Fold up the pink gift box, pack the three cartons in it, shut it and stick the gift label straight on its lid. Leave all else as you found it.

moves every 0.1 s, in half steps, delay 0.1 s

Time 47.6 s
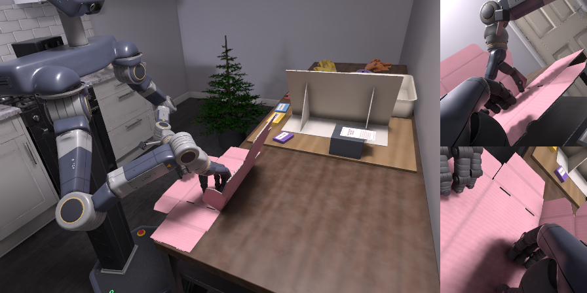C530 R484641426505599489554506584036t515521624i521571625m504573625r488573622l473575609e403614381 L455642458534575443461567564070t515496625i521411626m504411625r488410622l473411609e420624582

R498510498
hold
Ri500502501
Ri500503501
R498512498
R498518496
R496524496i500504501
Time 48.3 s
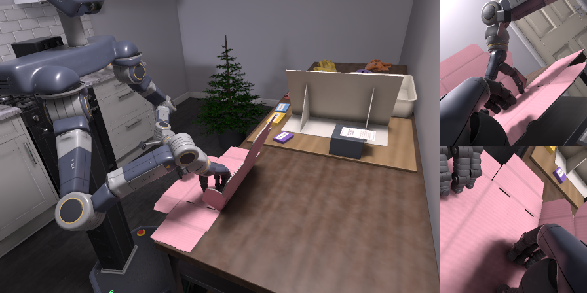C530 R484642426506599490554505584035t515521624i521570624m504573625r488573622l473575609e402615382 L455642458534575443461567564070t515496625i521411626m504411625r488410622l473411609e420624582

R496528496i501505502
R496530494i501506502
R496532494i501507503 L500500498
Ri501508503
Ri502509503
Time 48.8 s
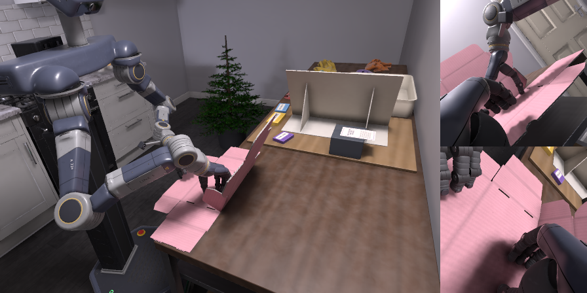C530 R484642427507599491555503584035t515521624i520568624m504573625r488573622l473575609e402615382 L455642458535575443461567564070t515496625i521411626m504411625r488410622l473411609e420624582

Ri502510503
Ri502511503
Ri502512503
R496534494i502513503 L514498494
R496536494i502513503 L538496485
Ri502514503 L543484483502498502500
Ri503515503 L532462485504492504500
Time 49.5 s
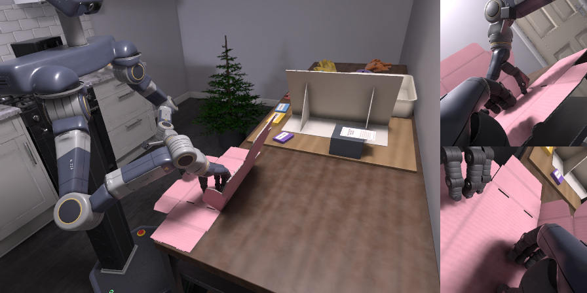C530 R484642426508599492555503584035t515521624i521569624m504573625r488573622l473575609e401616382 L460641456534575444461566564071t516497625i521411626m504411625r488410622l473411609e426623580

L524446487508484506500
L528440487512478506500t498495500
Ri502515503 L537444483512474508500t497493500e552508432
Ri502516503 L547452478512472510500t497492500e547510418
L555464474512474512500t498492501e547502412
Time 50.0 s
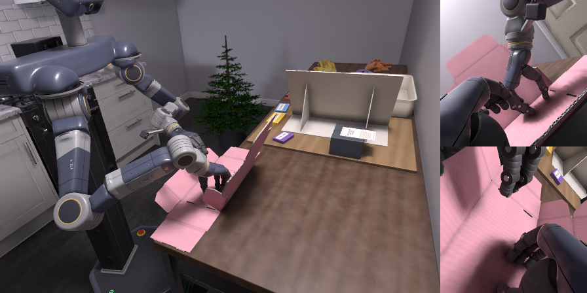C530 R484642426508599492555503583035t515521624i521570625m504573625r488573622l473575609e401616382 L469627453538583459443556560073t515499624i521411626m504411625r488410622l473411609e441623565

L563476470512476512500t499492501e553488416
L569490468514480514500t499491501
Ri503516502 L571506464517486519500t499490501
Ri503517502 L569522464517492521500t499490500
L563536466517498521500t500490500
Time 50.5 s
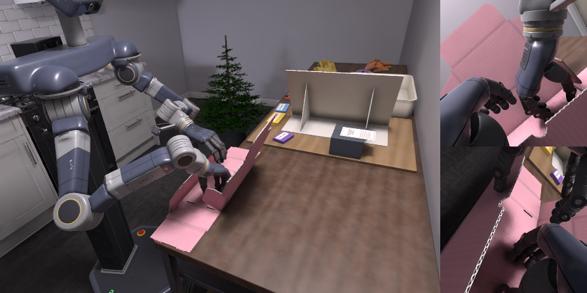C530 R484642426508599492555503584036t515521624i521570625m504573625r488573622l473575609e401616382 L485626445528593478426536557071t514497624i521411626m504411625r488410622l473411609e455616545

Ri502518502 L547534476513500518500
L524518489t501492500
hold
hold
Ri503518502 Lt501488501
L508514498t501487501
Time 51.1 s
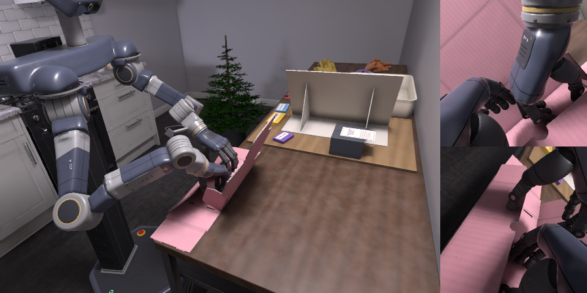C530 R484642426508599492555503583036t515521624i521571625m504573625r488573622l473575609e401616382 L490630442520597484424526559073t514499624i521411626m504411625r488410622l473410609e459612541

L508520498
Ri503519502 L508524500t502486501
L508530500
L510534500t503487501
L510538498
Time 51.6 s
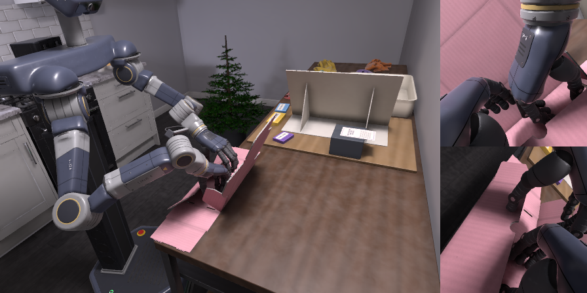C530 R484641426508599491555503583036t515521624i521572625m504573625r488573622l473575609e401616382 L490631442520597484424525559070t513496624i521411626m504411625r488410622l472410609e458613541

L510542498t504488501
L510542500
L512544500t506490501
Ri504519501 L512548500
Rr500501500 L512550500t507491501
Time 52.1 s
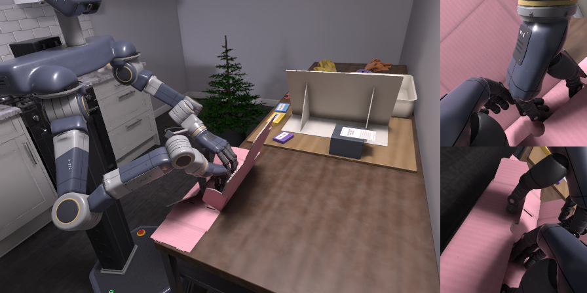C530 R483641426508599491555503583037t515521624i521572626m504573625r488572622l473575609e401616382 L489632442519597485424525559068t512494624i521410625m504411625r488410622l472410609e458613541

hold
L514550500t508492501i501501500
Lt509493501
hold
Lt509494501
Ri505518501r499502500 Lt510494501i500501500
Lt510495501
Lt510495501
Lt510495501
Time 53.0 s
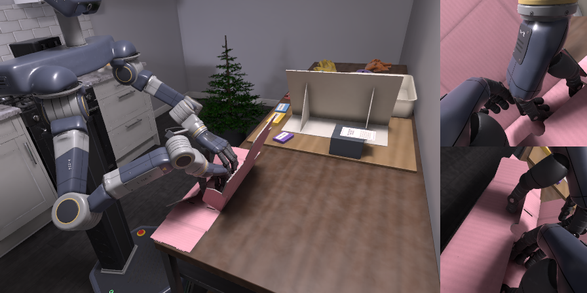C530 R484642425508599491555503583037t515521624i521572625m504573625r487574622l473575609e401616382 L490632442519597485423524560068t514494624i521410625m504411625r488410622l472410609e458613540

Rr500500499 Lt510495501i501502500
Ri504518502 Lt511496501
hold
Rr500501500
R500540502 Lt511496501i500501500
Ri504517502r500501501
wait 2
L510548498
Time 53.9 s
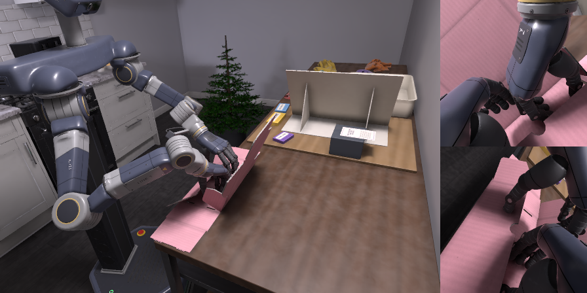C530 R484642426508599491556503583036t515521624i521572625m504573625r487573622l473575609e401616382 L490632442519597485424524560072t516498624i521412625m504411625r488410622l472410609e458613541

hold
L508550498t508492501i500500501
Lt508491501
Li500499500
L510548496496498494500
Lt507490501
Lt507488501i501500500
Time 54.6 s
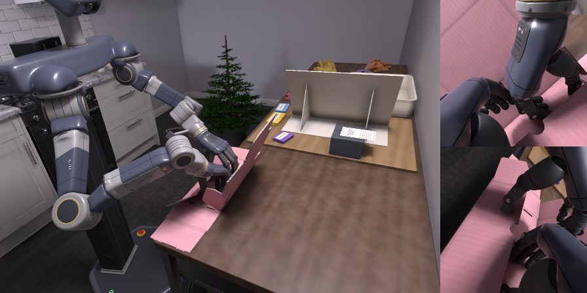C530 R484642426508599491556503583036t515521624i521572625m504573625r487573622l473575609e401616382 L490633442518597486423523560074t517500624i521411625m504411625r488410622l472410609e458613540

Rr501501500 L510542498
Ri504517502 L506522500494500492500t506486501
L502500502492500490500t506485501
L494480504488500486500t505486501
R498538500i503518502 L482466511485500484500t503486501
Rr499500500 L469470519485500482500t499491500e477522529
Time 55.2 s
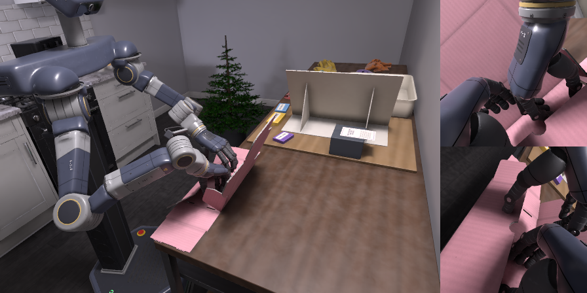C530 R484642426508599492555502583036t515521624i522571625m504573625r488573622l473575609e401616382 L489629443523596482425529559064t522490625i521411626m504411625r488410622l472410609e456615543

L457476525485500480500t497496500e467528535
R496536500i502518502 L453484528485504480500t496500500e455534541
L451492528485508482500t496503500e448538550
L449504526488514486500t496505500e444534556
Ri502518502 L453510522490516488500t497507499e446526558
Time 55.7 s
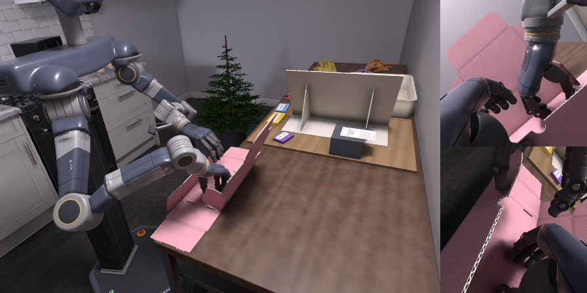C530 R484642426507599492555503583036t515521624i521571625m504573625r487573622l473575609e401616382 L476623449538587468434549556061t518487625i522411626m504411625r488410622l472410609e444624555

R498536500 L472508513494512494500t498507499e467512537
Ri502519502
Ri502519502
hold
Lt500501500
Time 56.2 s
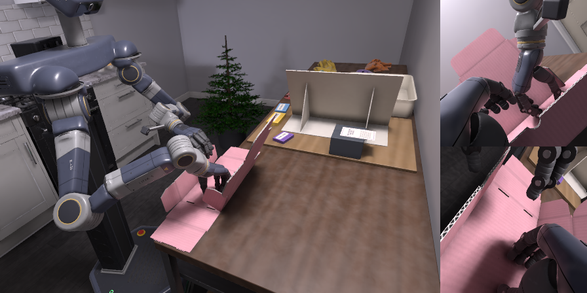C530 R484642426507599492555503584036t515521624i521571625m504573625r487573622l473575609e401615382 L471624452539584462440554559069t515495624i522411626m504411625r488410622l472410609e440626559

Ri501519502
L504504500
L508506500
hold
hold
hold
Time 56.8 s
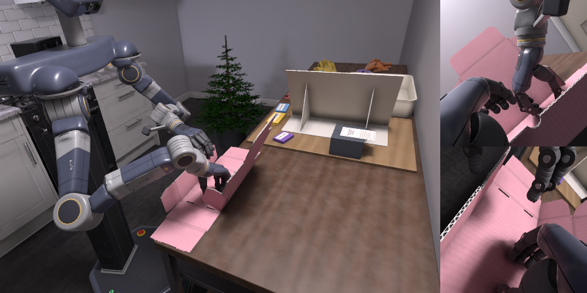C530 R484642426507599492555503584036t515521624i521571625m504573625r487573622l473575609e401615382 L472625452539584463440554559069t515496624i522411626m504411625r488410622l472410609e440625560

Ri502520501 L511506544504496506500t500492500i499507500m500508500r500508500l500507500
L519512587510494512500t500488500i499512500m500512500r500512500l500512500e482480575
L529516605513496518500t500488500i500511500m500512500r500512500l500511500e491458594
Ri502519502 L537518603513500522500t500494500i500507500l500503500e497442600
L541518601511502522500t500491499i500504499r500505500l500504500e495428598
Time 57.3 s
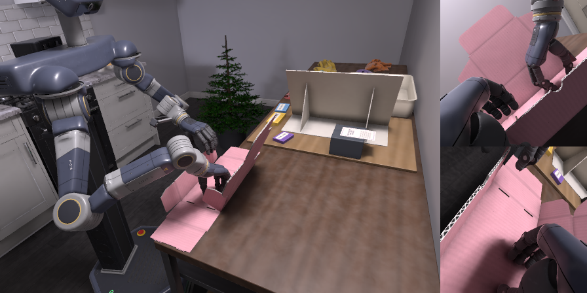C530 R484642426507599492555503584036t515521624i521571624m504573625r487573622l473575609e401616382 L477628473529591470433542561045t515483624i521423626m504424625r488423622l472421609e437617578

L543518595511502524500t500499500i500503500m500503500
Ri502519502 L538520575513504528500t500497500i500503500m500503500r500503500
L534524551515506530500t501490498i500506499m500504499
L529528525515506532500t500498500i500502500m500501500
L524532505513508534500t500493499i500504500m500503500
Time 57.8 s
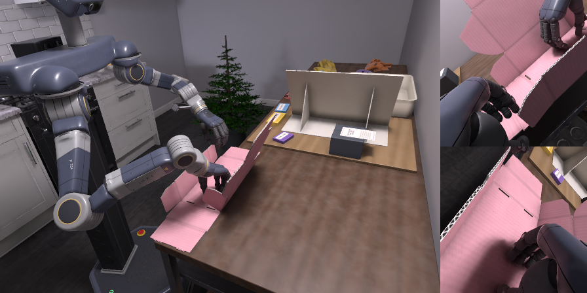C530 R484642426507599491555503584036t515521624i521571624m504573625r487573622l473575609e401616382 L485634491504598481428516568030t516474623i521430625m504428625r488427622l472425609e442597593

L522534497513508534500t499505501i500498501m500499501
L518532493513506532500m500499500
Ri502518502 L505520476509504522500e543480467
L493510458504502510500
L486504448
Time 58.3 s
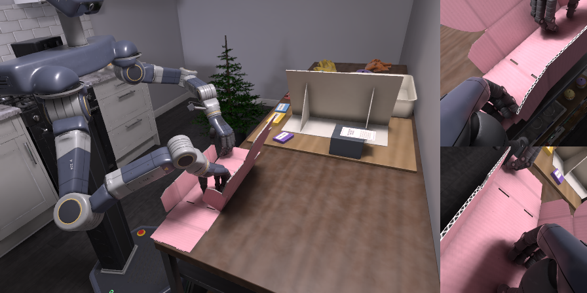C530 R484642426507599491555503584036t515521624i521571624m504573625r487573622l473575609e401615382 L486640487481598491431493572036t515479624i521428626m504428625r488427622l472425609e454590585

L486502446500500502500
L509502458
L533502469
L545502475e523490471
L545502475
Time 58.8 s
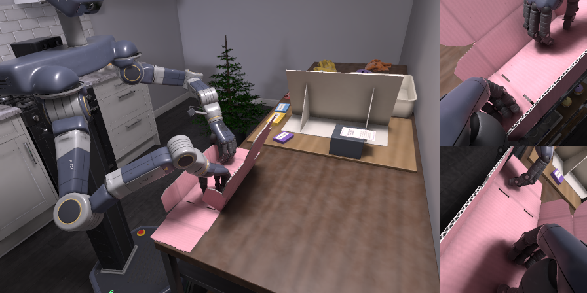C530 R484642426507599492555503584036t515521624i521571624m504573625r487573622l473575609e401616382 L490640476480597491431492572037t515480624i521428626m504427625r488427622l472425609e462590575

L543500473t500499500
L539500469
Ri502517502 L529502463t500496500
Ri502517502 L519502465
Ri502517503 L522496509t500496500
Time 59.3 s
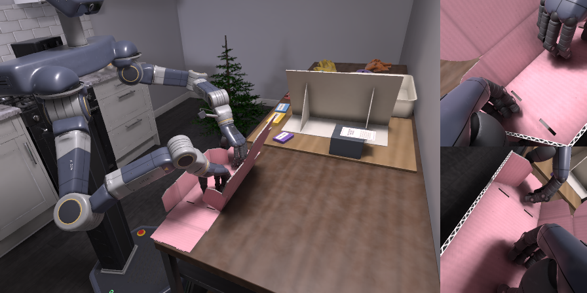C530 R484642426507599492555503584036t515521624i521571624m504573625r487573622l473575609e401616382 L498640467480597491431492572037t515480625i521428626m504427625r488427622l472425609e467589566

L528490555t500496500e483492543
L530488565494494502500e478498549
L530490549488488506500t500499500e475510541
L531494527482482511500t500501500e479520525
Ri502519502 L532494511478478515500t500502500e480524515
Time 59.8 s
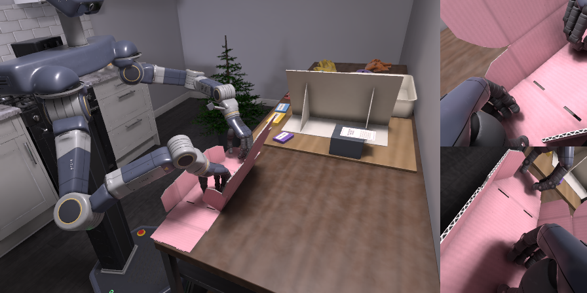C530 R484642426507599492555503584035t515521624i521570625m504573625r487573622l473575609e401616382 L506637480477595481425495566034t515477625i521428626m504427625r488427622l472425609e461591576

L530496505476476515500e482526511
Ri502520502 L530496505476474515500
L530498505476474515500
Ri502521501 L530498507476476515500
L530498507476476513500
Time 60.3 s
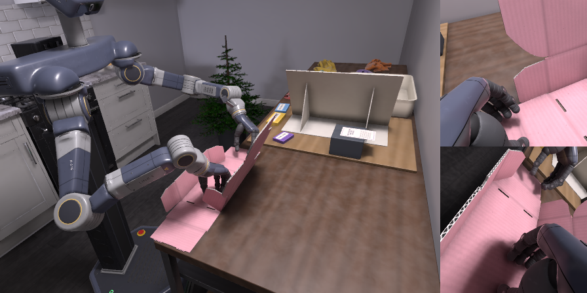C530 R484642426507599492555503584036t515521624i521570625m504573625r487573622l473575609e401616382 L514635481472584454412497548036t515478625i521428626m504427625r488427622l472425609e456598577

Ri502521501 L532498501476476511500
Ri502521502 L553504478484488503500
L579512453494502490500e538498437
L588516439498508486500e547488418
L584514439497506484500e543490413
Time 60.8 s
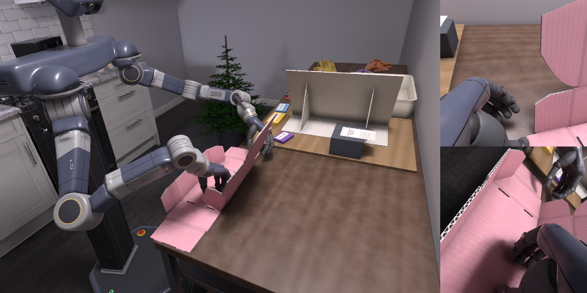C530 R484642426507599492555503584036t515521624i521571625m504573625r487573622l473575609e401615382 L533636471477578441410505542036t515478625i521428626m504427625r488427622l472425609e461601566

L556512442498504486500e528494429
L522510447500504492500
Ri501520502 L496508452500502496500
L479508459
L461506483500502498500
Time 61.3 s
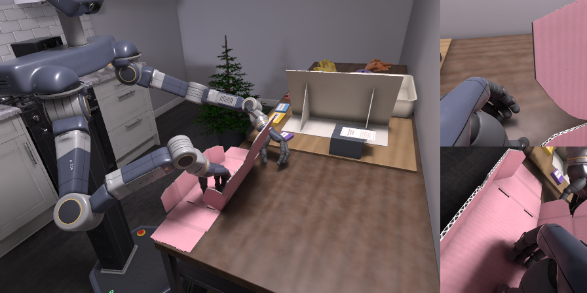C530 R484642426507599492555503584036t515521624i521571625m504573625r487573622l473575609e401615382 L535638459479578441411510544036t515478625i521428626m504427625r488427622l472425609e465600553

L450506512500506500500
L447504526500508500500e478514551
L445504522498510502500
L448500506490510510500
L456496489483512519500
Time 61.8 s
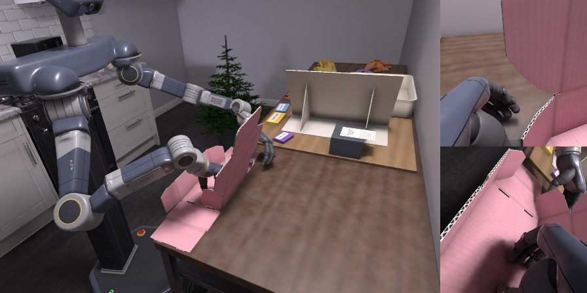C530 R484642426507599492555503584036t515521624i521571625m504573625r487573622l473575609e401616382 L520639462473576440414509550035t515478625i521428626m504427625r488427622l472425609e459606563

L477492481479510525500t501502500
Ri502520502 L497490478477508527500
L509490478475508529500
L513492478477508527500
L503496474481508521500t503500500
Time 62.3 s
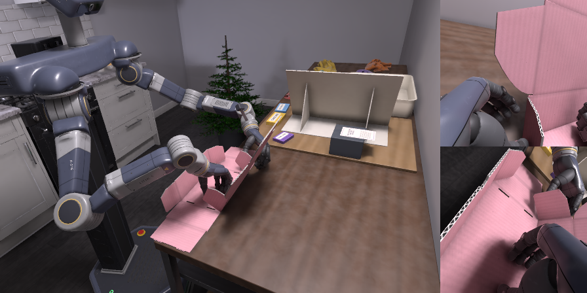C530 R484642426507599492555503584036t515521624i521571625m504573625r487573622l473575609e401616382 L518635457452552429418501557037t513480624i521428626m504427625r488427622l472425609e459609554

L491502468484508515500
L479504473488510510500
L471502479492514506500t503499499
L466502487496516502500
L466504491500516500500t502499500e502496500
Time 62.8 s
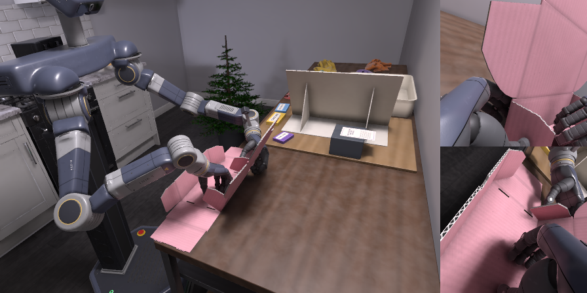C530 R484642426507599492555503584036t515521624i521571625m504573625r487573622l473575609e401616382 L511635451440541431425500566037t516479624i521426626m504427625r488427622l472425609e460611547

L478502495t501500500i500503499r500502500l500503500
Lt500495500i500505499m500501500r500506500l500506500
Lt500490499i500507499m500502500
Lt500487498i500507499m500503499
Lt500492499
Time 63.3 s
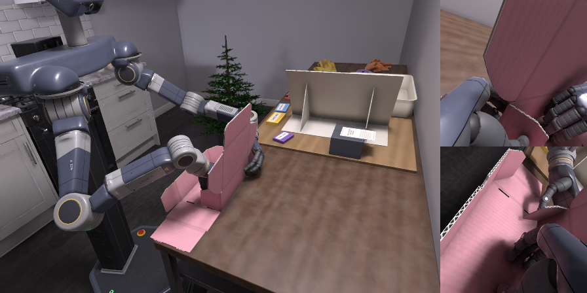C530 R484642426507599492555503584036t515521624i521571625m504573625r487573622l473575609e401616382 L508635450437541434427500569029t516473623i521429625m504429625r488433622l472431609e460610548

L502502500t500497500m500502500r500502500l500503500
Lt500502501r500503500
L500502500t500503501i500503500l500503500
hold
Lt500502500
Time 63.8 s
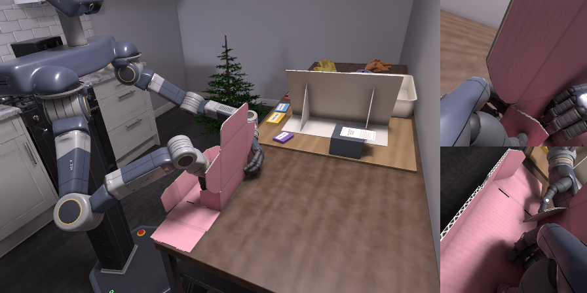C530 R484642426507599492555503584036t515521624i521571625m504573625r487573622l473575609e401616382 L508635450437541434427500569028t515474624i521430626m504431625r488436622l472434609e460610548

Li500502500
Lt500501500
Lm500499500
Rl499501499 L498502498500502500500
L496502498500504500500
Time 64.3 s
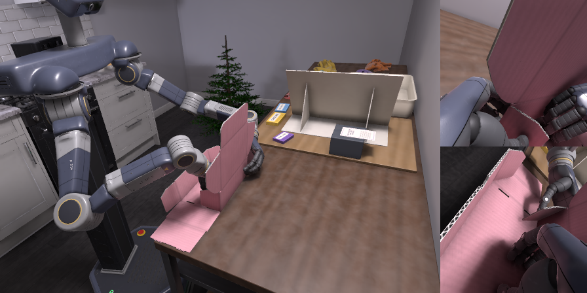C530 R484642426507599492555503584036t515521624i521571625m504573625r487573622l473574609e401616382 L508635450437541434428500569031t515476624i521430626m504431625r488436622l472434609e460610548

Lt501501500
hold
hold
hold
Rl498500501 L500502496t501491498i500507498m500502499
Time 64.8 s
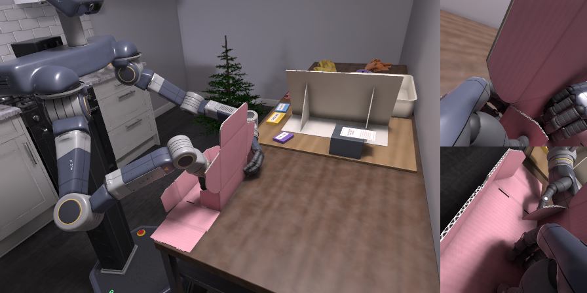C530 R484642426507599492555503584036t515521624i521571625m504573625r487573622l473575608e401616382 L508635450436541435428500570032t515477624i521429626m504430625r488435622l472434609e460610548

L502502492t502477494i500514497m500506499r500503499
Rl498500501 L504502492t504466487i499520494m500509497r500505498
L504500492t503471488i499522493m500508498
L504500494t502481492i499524491m500510497r500503499l500502500
L506500494t501486494i500523491l500504500
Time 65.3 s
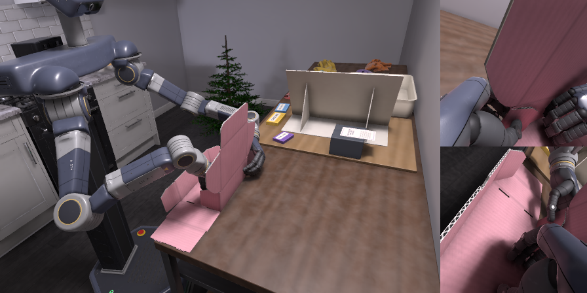C530 R484642426508599492554503584036t515521624i521571625m504573625r487573622l472575610e401616382 L509635449436541435428500570002t517455619i520437624m504439623r488440620l472435609e461609546

L506502494t501485493i500523491m501508498l500505500
L504502494t501482492i500523491m501508498r500501500l500504500
Rl500500499 L504502494t501481491l500503500
Rl501500499 Lt501480490i503523491m500507497l500502500
Rl501500500
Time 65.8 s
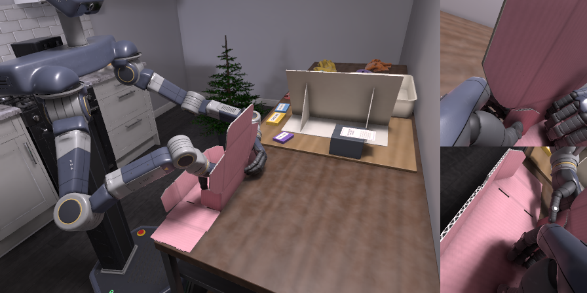C530 R484642426507599492555503584036t515521624i521571625m504573625r487573622l472575609e401616382 L510634448436541434428500570001t517457620i516441624m504442623r488442620l472441609e462608544

Lt501482492i504521492l500502500
Lt500484494i504519493m501505498
Lt499487495i504516494r500500501
Lt498488496i501513495m500503499r500499501
L496502494t498491497i500510497m500502500
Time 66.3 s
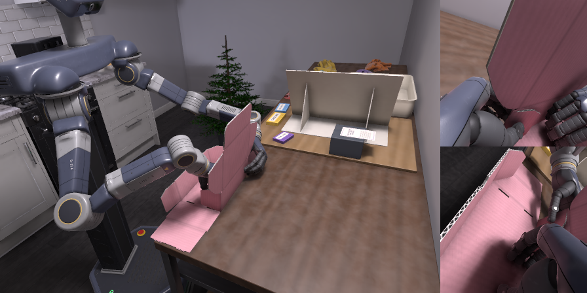C530 R484642426507599492555503584036t515521624i521570625m504573625r487573622l472575609e401616382 L510635448437541435428500570002t517459622i521441625m505444623r488442621l472443609e462608544

Lt499497499i499503499m500501500r500500499
L496502496t500500499i499499500m500499500r500500499l500499500
Lt500501499i499497500m500497500r500498500l500497500
L496502500t500502500i499496500m500496500r500496500l500496500
L498502508t500504500i500496500m500495500r500495500l500494500
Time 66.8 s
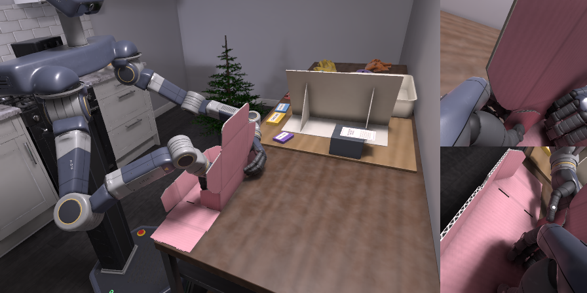C530 R484642426507599492555503584036t515521624i521571625m504573625r487573622l472575609e401616382 L509634449436541435429500570009t517462622i519436625m504439623r488439620l472439609e461609545

L503502518t499515502i501489500m500488501r500489501l500487500
L505502528502496500500t498518502i502489500m500486501l501489500
L507500534504492498500t498516502i502491500m500490501r500493501l500491500
L509500538506488496500t499505501i501498500m500498501l500496500
L513500544508482494500i501502500
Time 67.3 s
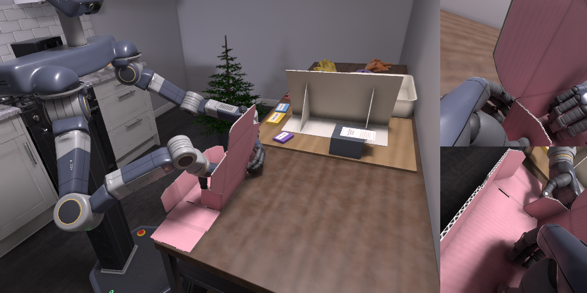C530 R484642426507599492555503584036t515521624i521571625m504573625r487573622l472575609e401616382 L510634456441544433425500566041t515481624i521423625m504426625r488428621l472426609e459611552

L514498552512476492500t500497500e474508565
L516498558514474490500i500504500e474502569
L520498561516474489500t500499500r500499500
L516496560520480489500
L494492554524496491500
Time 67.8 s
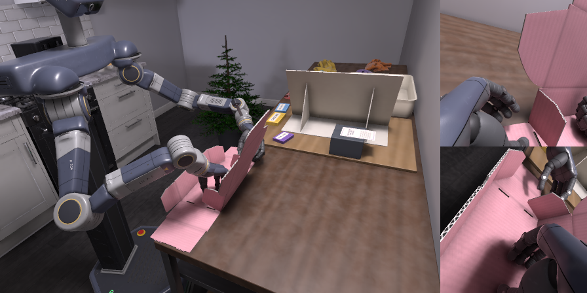C530 R484642426507599492555503584036t515521624i521571625m504573625r487573622l472575609e401616382 L515634472462559429412500547036t515478624i521427625m504427625r488427621l472425609e452611569

L472490549530512495500
L459490545532520497500
L451490546530522495500e505456540
L437494544530524493500e495460542
L423498542530524493500e487470540
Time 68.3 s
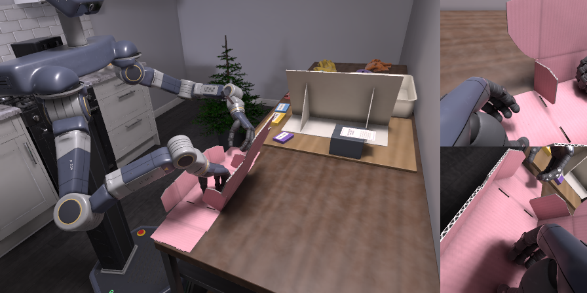C530 R484642426507599492555503584036t515521624i521571625m504573625r487573622l472575609e401615382 L502632486457578455420490559036t515478624i521427625m504427625r488427621l472425609e451601581

L419498539528524493500e485472540
L421498535526524493500e487472534
L431500522524522493500e495472522
L448500502520516495500e508474508
L475500467510510498500e529484479
